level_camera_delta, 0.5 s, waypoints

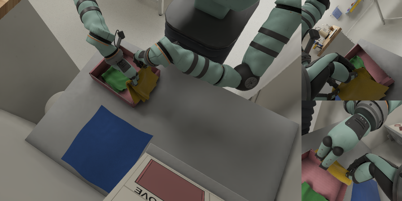R -93 660 345, 0 100 0, 73 0 -69, 0, tips 14 36 103, 18 47 104, 4 49 104. L -47 662 406, 0 100 0, 85 0 -52, 0, tips 13 -36 103, 18 -48 105, 4 -47 104. Base. Camera 1598, -3 93 36, 100 3 0

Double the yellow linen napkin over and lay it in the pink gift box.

R415562563500500500500t500512495i499490496m500496498 L415562564500500500500t501487495i499510496m499503499 B500500500
